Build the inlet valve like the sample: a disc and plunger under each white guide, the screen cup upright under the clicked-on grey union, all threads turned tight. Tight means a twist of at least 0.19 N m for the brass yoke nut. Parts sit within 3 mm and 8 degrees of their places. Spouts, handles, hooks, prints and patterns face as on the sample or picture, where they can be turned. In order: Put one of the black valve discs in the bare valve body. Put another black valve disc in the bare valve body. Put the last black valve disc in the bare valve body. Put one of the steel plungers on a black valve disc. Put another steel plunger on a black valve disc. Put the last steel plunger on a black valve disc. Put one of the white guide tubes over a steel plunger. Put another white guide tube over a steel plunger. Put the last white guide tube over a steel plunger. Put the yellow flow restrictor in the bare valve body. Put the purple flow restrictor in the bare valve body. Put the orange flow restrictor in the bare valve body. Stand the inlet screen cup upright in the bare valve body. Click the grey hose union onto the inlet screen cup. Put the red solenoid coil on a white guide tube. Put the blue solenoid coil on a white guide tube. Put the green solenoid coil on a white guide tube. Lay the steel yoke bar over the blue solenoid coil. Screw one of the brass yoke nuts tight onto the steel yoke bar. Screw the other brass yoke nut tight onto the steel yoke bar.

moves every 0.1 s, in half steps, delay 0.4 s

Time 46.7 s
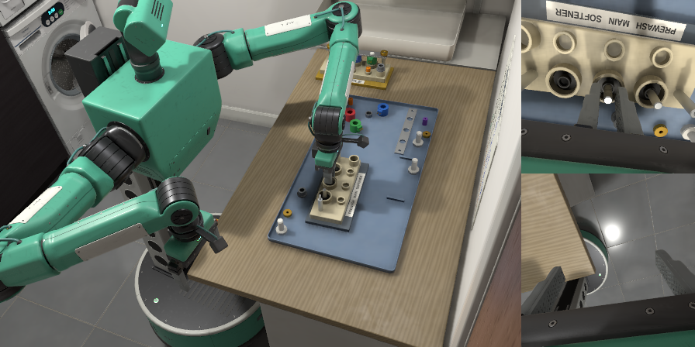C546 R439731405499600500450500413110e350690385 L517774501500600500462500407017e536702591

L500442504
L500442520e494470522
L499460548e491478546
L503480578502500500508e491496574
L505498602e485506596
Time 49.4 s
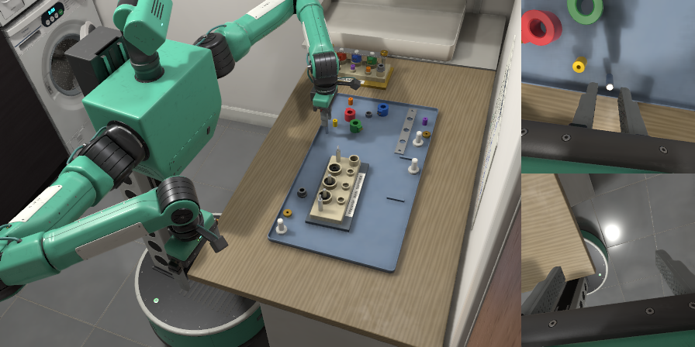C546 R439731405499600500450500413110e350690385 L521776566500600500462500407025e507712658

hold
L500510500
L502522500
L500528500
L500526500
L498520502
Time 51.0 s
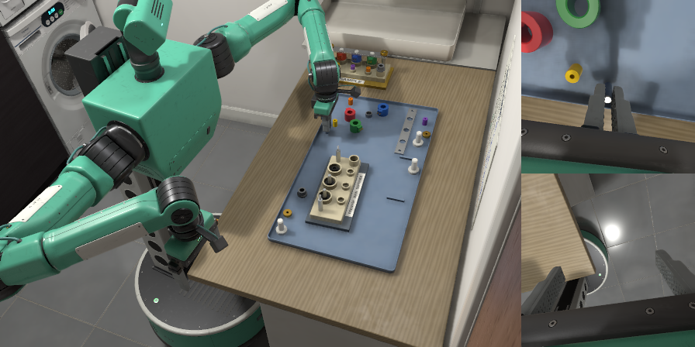C546 R439731405499600500450500413110e350690385 L521783565500600500462500407008e509713657

L498472496
L498450484
L498432470
L499426448e539460454
L499428430e551454433
L501436418
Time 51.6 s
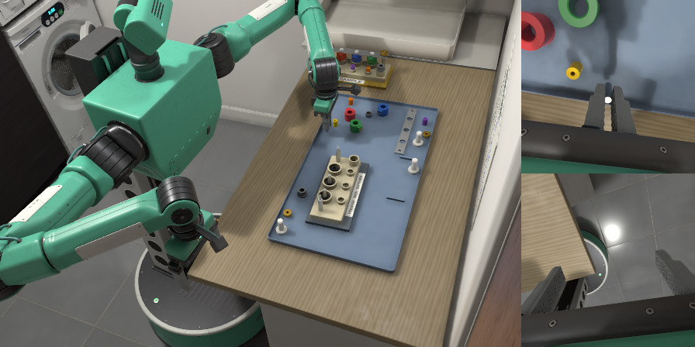C546 R439731405499600500450500413110e350690385 L521779564500600500462500407008e509713657

L499446410
L499454406
L499460406
L501472406e537468402
L501488410e531474404
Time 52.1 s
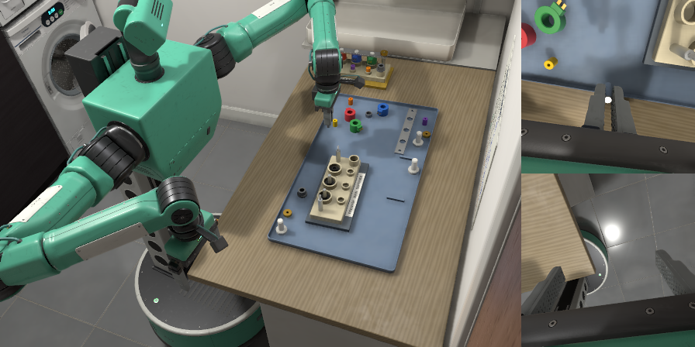C546 R439731405499600500450500413110e350690385 L521762547500600501462501407008e519704643

L501512422
L499534438
L500552460
L500556478
L500544492
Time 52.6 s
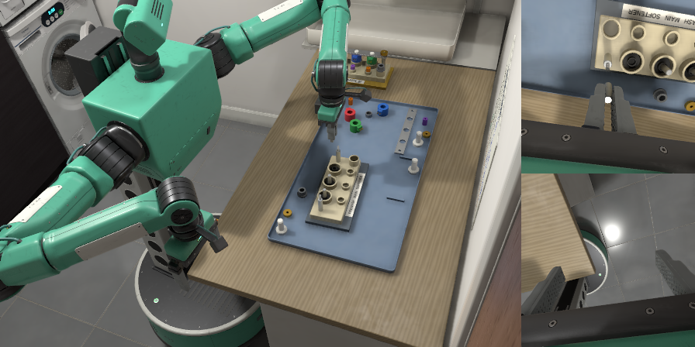C546 R439731405499600500450500413110e350690385 L522755522500600501462501407008e530695617

L498528500
L498514502
L498508502
hold
L500500502
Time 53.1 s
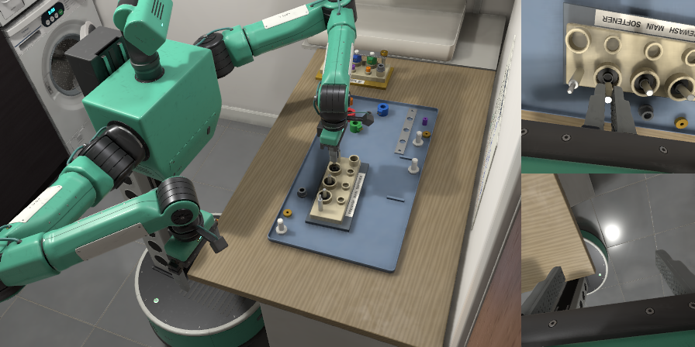C546 R439731405499600500450500413110e350690385 L522767514500600500462500407008e534700606

hold
hold
hold
hold
hold
L500498504
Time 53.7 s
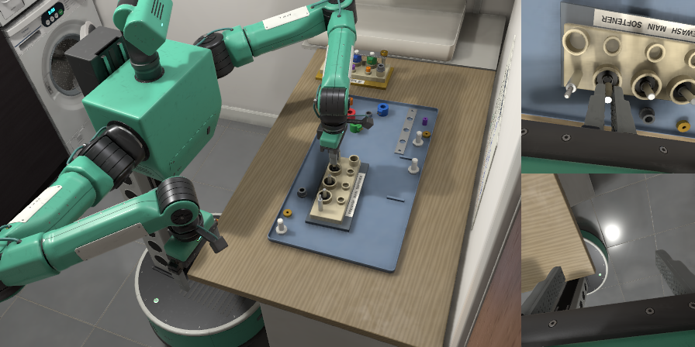C546 R439731405499600500450500413110e350690385 L522769514500600500462500407008e534701605

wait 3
L498506502
L500514502
L500518502e500500492
L500518500e502504494
L498512500e502508492
L498508502
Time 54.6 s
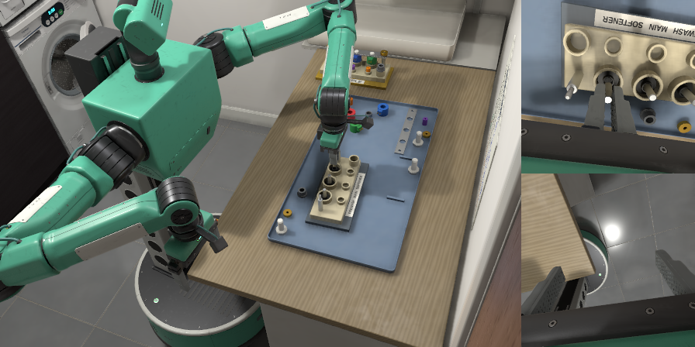C546 R439731405499600500450500413110e350690385 L522770514500600500462500407008e534701606

hold
hold
hold
hold
L500500502502500500510
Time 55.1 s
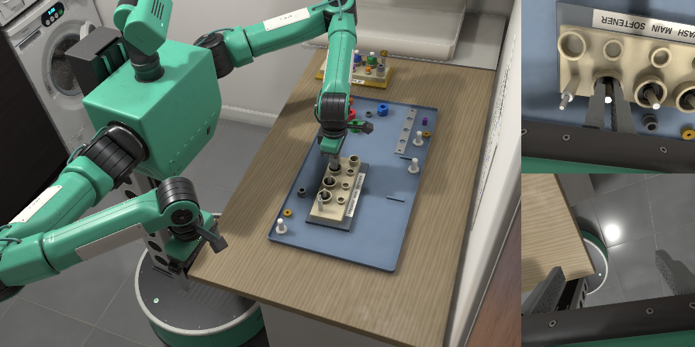C546 R439731405499600500450500413110e350690385 L522774514500600500462500407008e535702605

L500500502502500500509
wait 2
L498492504
L498480504
L498462502
L498444502
L508444502
